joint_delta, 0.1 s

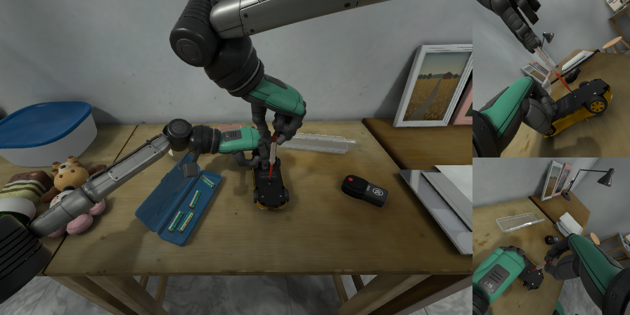R joints 142 4 -116 84 101 -104 139, 546 -33 181, 4 -4 -100, 32 -95 5, 3, tips 15 38 124, 24 55 126, 7 56 125, -10 43 56, -22 42 51. L joints 69 31 -55 81 118 -48 -66, 604 -31 54, 11 -58 -80, -12 80 -59, 0, tips 21 -44 80, 19 -40 121, 6 -44 75, -10 -40 66, -22 -38 60. Torso joints 121. Base. Head 5 25. Camera 222 7 417, 74 7 -67, 8 -100 -2

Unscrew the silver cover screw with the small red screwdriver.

R499500500499499500499497t502511497i498493498m500496498r500500500l500500500 L498497499493499499495500t500500500i501504499m500500500r500500501l500500500 B500500500 E499500
